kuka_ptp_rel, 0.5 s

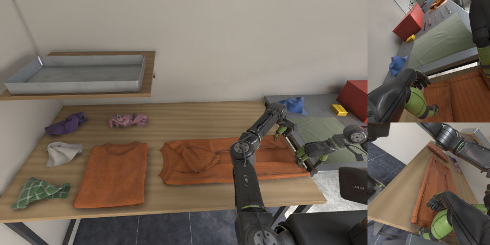R joints 75 60 -60 113 109 -74 -29, 403 -171 57, 0 3 -100, 16 99 3, 55, tips 15 12 124, 21 81 125, 4 81 125, -13 82 121, -28 84 110. L joints 90 -5 -73 46 88 -67 -19, 590 -128 58, 2 3 -100, -39 92 2, 54, tips 15 -12 124, 21 -81 125, 4 -81 126, -13 -82 121, -28 -84 109. Torso joints 236. Base. Camera -123 436 777, 76 -5 -65, -6 -100 1

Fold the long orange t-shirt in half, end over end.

R: PTP_REL {A1 -1.62, A2 -0.49, A3 0.83, A4 -0.92, A5 1.44, A6 -0.67, A7 -4.18}
R: GRIP(54.6)
L: PTP_REL {A1 1.51, A2 -6.30, A3 -2.69, A4 -11.90, A5 6.39, A6 1.22, A7 -9.42}
L: GRIP(54.0)
